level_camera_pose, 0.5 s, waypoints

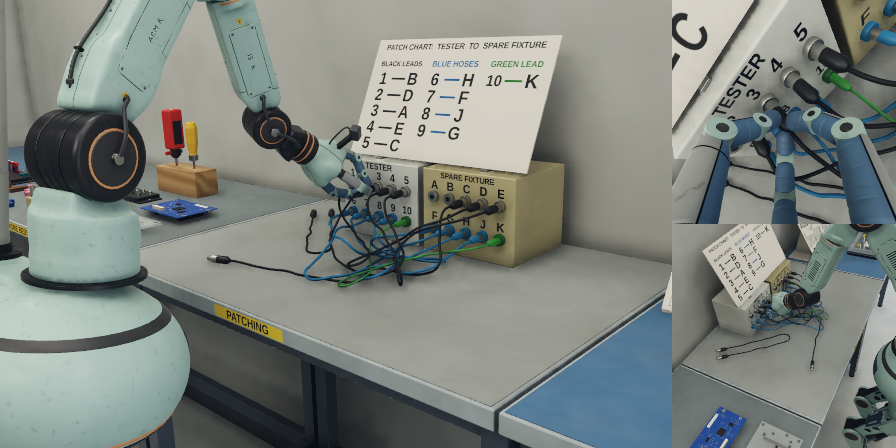R 42 301 1387, 68 58 44, -30 77 -56, 7, tips 0 -12 146, 9 5 142, -10 7 143. Base. Camera 415, -1 26 97, 100 4 0
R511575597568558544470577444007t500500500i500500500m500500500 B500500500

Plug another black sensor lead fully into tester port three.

R512575598569558544470578445016t500489501i507504503m492503503
